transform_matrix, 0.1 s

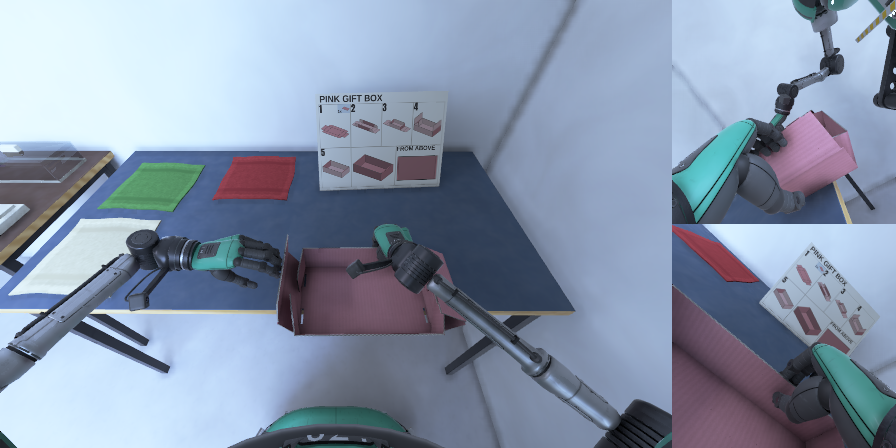R 484 -109 55, 26 0 -97, 96 11 26, 0, tips 15 37 123, 22 51 124, 4 50 124, -13 49 122, -28 52 109. L 381 152 107, 0 -66 -75, 0 75 -66, 66, tips 15 -6 125, 21 -87 125, 4 -87 125, -13 -87 122, -27 -90 109. Base. Head 0 44. Camera 111 0 576, 67 0 -74, 0 -100 0
right matrix: -0.107 0.960 0.259 0.484 0.994 0.111 -0.001 -0.109 -0.030 0.258 -0.966 0.055; gripper: 0.000; thumb: 0.015 0.037 0.123; index: 0.022 0.051 0.124; middle: 0.004 0.050 0.124; ring: -0.013 0.049 0.122; little: -0.028 0.052 0.109
left matrix: -1.000 -0.004 -0.001 0.381 -0.002 0.755 -0.656 0.152 0.004 -0.656 -0.755 0.107; gripper: 0.066; thumb: 0.015 -0.006 0.125; index: 0.021 -0.087 0.125; middle: 0.004 -0.087 0.125; ring: -0.013 -0.087 0.122; little: -0.027 -0.090 0.109
base: 0.000 0.000 0.000
head: 0.000 0.769

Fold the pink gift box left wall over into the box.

right matrix: -0.107 0.960 0.259 0.484 0.994 0.111 -0.001 -0.109 -0.030 0.257 -0.966 0.052; thumb: 0.016 0.053 0.117; index: 0.021 0.043 0.121; middle: 0.004 0.046 0.121; ring: -0.012 0.045 0.120; little: -0.026 0.049 0.108
left matrix: -1.000 -0.005 -0.002 0.382 -0.002 0.755 -0.655 0.152 0.004 -0.655 -0.755 0.107; index: 0.020 -0.087 0.126; middle: 0.004 -0.087 0.126; ring: -0.013 -0.088 0.122
head: 0.003 0.767
